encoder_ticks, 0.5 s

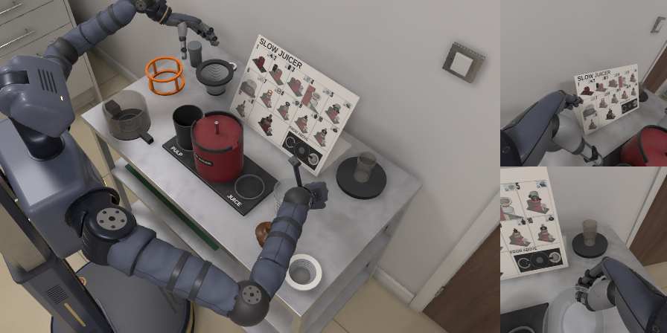R joints 68 60 -78 94 68 -41 73, 624 -258 88, 8 59 -80, 93 -33 -15, 1, tips 15 37 125, 24 51 126, 6 54 125, -10 41 66, -22 39 59. L joints 62 58 -37 95 88 -68 42, 598 257 290, 0 -64 -77, -100 0 0, 96, tips 15 12 123, 21 -106 124, 4 -106 125, -13 -107 122, -28 -104 102. Torso joints 635. Base. Camera 34 -786 1245, 35 48 -80, 81 -59 1
2819,2736,1159,3121,2827,1582,2875,1,15,37,125,24,51,126,6,54,125,-10,41,66,-22,39,59,2755,2712,1624,3133,3051,1279,2522,96,15,12,123,21,-106,124,4,-106,125,-13,-107,122,-28,-104,102,635,0,0,2048

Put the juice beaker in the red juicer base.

2832,2740,1167,3131,2836,1562,2875,0,23,84,91,16,25,110,4,30,109,-10,41,61,-21,40,55,2754,2713,1624,3134,3051,1279,2522,96,15,12,123,21,-106,124,4,-106,125,-13,-107,122,-28,-104,102,635,0,0,2048
